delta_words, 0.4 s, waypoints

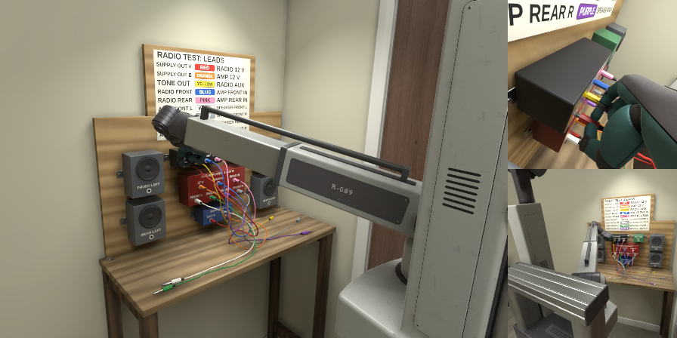R -215 272 1119, -17 95 28, 70 -9 71, 0, tips 18 38 105, 20 56 103, 7 32 69, -8 29 63, -17 31 55. Base. Camera 1419, 1 24 97, 100 -2 0

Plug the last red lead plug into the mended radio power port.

R left 3 up 1 away 2 tipaway 4 ccw 1 tipleft 4t504527477i506477479m500500500r500500499l500500502 B500500500
